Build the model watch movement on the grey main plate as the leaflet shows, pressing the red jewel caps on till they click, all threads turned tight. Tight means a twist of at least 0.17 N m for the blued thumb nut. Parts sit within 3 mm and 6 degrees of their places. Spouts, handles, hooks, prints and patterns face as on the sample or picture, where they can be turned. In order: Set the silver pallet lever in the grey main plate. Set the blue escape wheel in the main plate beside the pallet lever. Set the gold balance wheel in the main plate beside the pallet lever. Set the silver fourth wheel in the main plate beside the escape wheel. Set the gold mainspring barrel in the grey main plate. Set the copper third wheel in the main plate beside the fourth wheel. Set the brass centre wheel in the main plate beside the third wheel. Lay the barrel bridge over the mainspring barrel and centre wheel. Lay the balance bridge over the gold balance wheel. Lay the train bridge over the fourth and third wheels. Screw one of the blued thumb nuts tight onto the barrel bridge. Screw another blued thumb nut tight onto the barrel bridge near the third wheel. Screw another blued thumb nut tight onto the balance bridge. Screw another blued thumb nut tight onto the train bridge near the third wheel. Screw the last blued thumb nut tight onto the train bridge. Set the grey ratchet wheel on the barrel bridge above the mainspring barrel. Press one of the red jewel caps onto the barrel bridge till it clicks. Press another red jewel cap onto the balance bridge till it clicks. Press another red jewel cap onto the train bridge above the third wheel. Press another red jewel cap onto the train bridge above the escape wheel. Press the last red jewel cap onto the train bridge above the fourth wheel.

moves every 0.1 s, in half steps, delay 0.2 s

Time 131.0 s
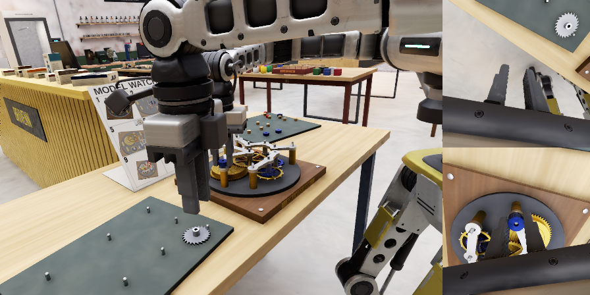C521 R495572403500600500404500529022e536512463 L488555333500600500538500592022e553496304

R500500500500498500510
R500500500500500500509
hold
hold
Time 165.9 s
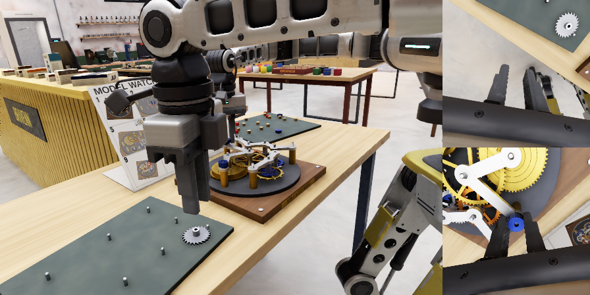C521 R498572440500600500401500513022e545514494 L488555333500600500538500592022e553496304

R500502500500524500500
hold
hold
R500502500500498500510
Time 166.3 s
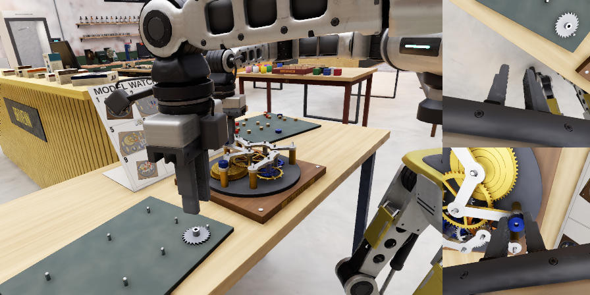C521 R497572440500600500409500541022e545514494 L488555333500600500538500592022e553496304

R500502500500498500509
R500500500500492500500
R500498500500454500500
R500498500500412500500e500492500 Le499500501
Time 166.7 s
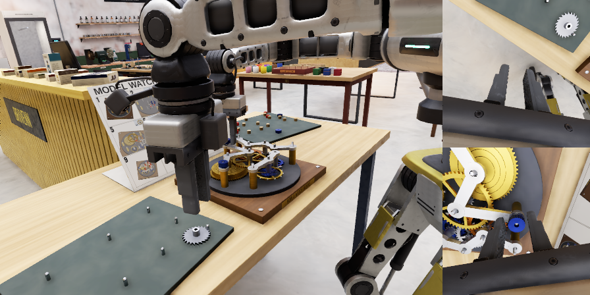C521 R498572440500600500408500539031e545514494 L488555333500600500538500592022e553496304

R500500500500392500500
R500500500500390500500
R500500500500390500500
R500498500499388501500
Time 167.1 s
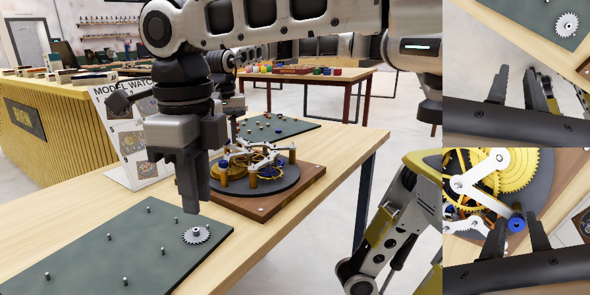C521 R498572440500600500403500477031e545513494 L488555333500600500538500592022e553496304

R500498500499388501500
R499500501500388500500
R499500501500388500500
R500500500500390500500
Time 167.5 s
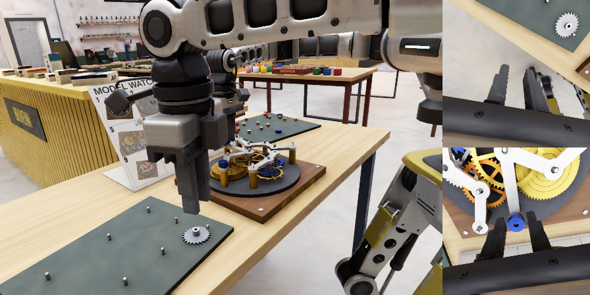C521 R498572440500600500451500413031e545514494 L488555333500600500538500592022e553496304

R500500500500390500500
R500500500500388500500e499496501
R500500500500388500500
R500500500500388500500
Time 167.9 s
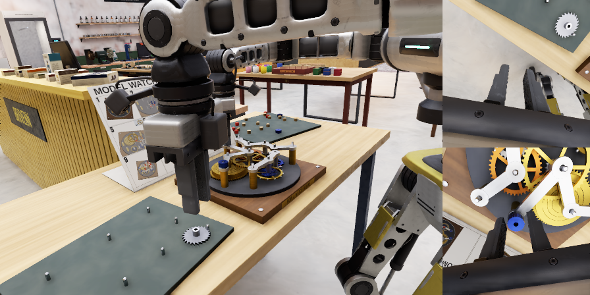C521 R498572440500600500541500409031e545514494 L488555333500600500538500592022e553496304

R500502500500388500500
R500500500500390500500
R500500500500390500500
R500500500500388500500
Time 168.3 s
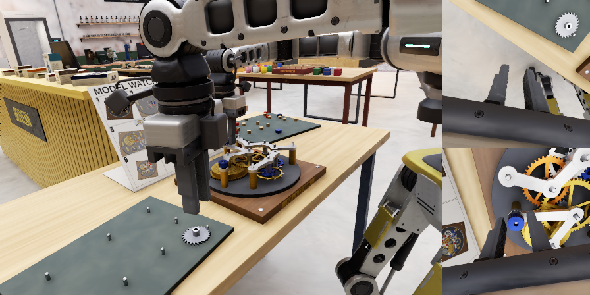C521 R498572440500600500591500459031e545514494 L488555333500600500538500592022e553496304

R500500500500388500500
R500500500500388500500
R500500500500388500500e500494503
R500500500500390500500
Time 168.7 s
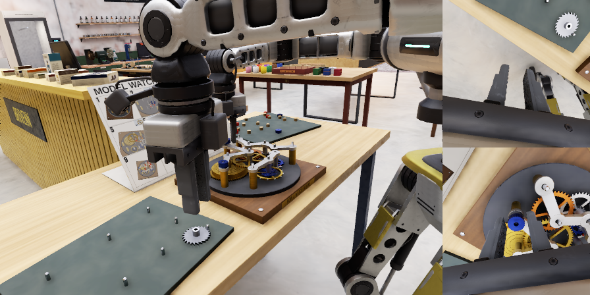C521 R498572440500600500592500540031e545515494 L488555333500600500538500592022e553496304

R500498500500390500500
R500500500500388500500
R501500501500388500500
R501500501500388500500
